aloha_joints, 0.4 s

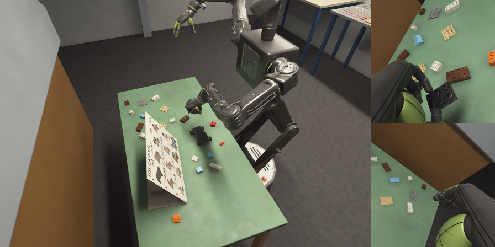R joints 40 124 -16 122 115 -64 20, 329 -399 1219, 0 0 -100, 100 0 0, 96, tips 15 -12 123, 21 106 124, 4 106 125, -13 107 122, -28 104 102. L joints 74 19 -104 110 34 -60 69, 393 -66 863, -1 -1 -100, -77 64 0, 16, tips 17 -25 107, 17 -67 108, 7 -45 63, -10 -43 56, -22 -42 51. Torso joints 457. Base. Camera 696 921 1773, -17 -70 -69, -96 29 -5
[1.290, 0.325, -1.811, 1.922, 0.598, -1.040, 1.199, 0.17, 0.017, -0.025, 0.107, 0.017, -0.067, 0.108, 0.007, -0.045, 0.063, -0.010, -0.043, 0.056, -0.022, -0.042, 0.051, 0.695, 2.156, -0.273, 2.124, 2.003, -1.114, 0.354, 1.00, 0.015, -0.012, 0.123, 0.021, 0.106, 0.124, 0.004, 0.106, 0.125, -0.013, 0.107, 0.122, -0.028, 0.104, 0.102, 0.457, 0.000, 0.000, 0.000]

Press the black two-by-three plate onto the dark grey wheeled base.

[1.111, 0.315, -1.766, 1.948, 0.391, -1.447, 1.684, 0.01, 0.017, -0.033, 0.104, 0.018, -0.058, 0.104, 0.007, -0.045, 0.062, -0.010, -0.043, 0.056, -0.022, -0.042, 0.050, 0.695, 2.155, -0.275, 2.124, 2.002, -1.113, 0.354, 1.00, 0.015, -0.012, 0.123, 0.021, 0.106, 0.124, 0.004, 0.106, 0.125, -0.013, 0.107, 0.122, -0.028, 0.104, 0.102, 0.458, 0.000, 0.000, 0.000]
